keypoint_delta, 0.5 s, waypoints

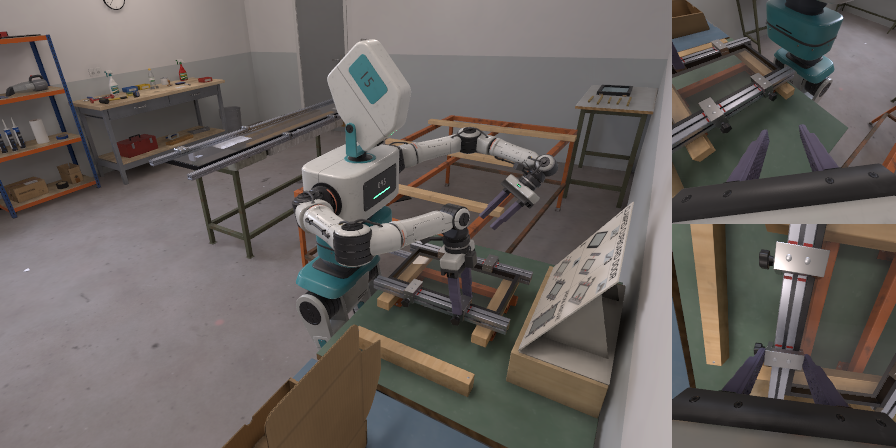R 310 756 936, 14 99 -10, 58 0 82, 68. L 500 710 1321, -68 73 -8, -29 -17 94, 56. Base. Camera 880, -3 47 88, 100 5 0

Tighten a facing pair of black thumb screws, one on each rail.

R500488500516500523484500477 L504509497494490478490490510 B500500500
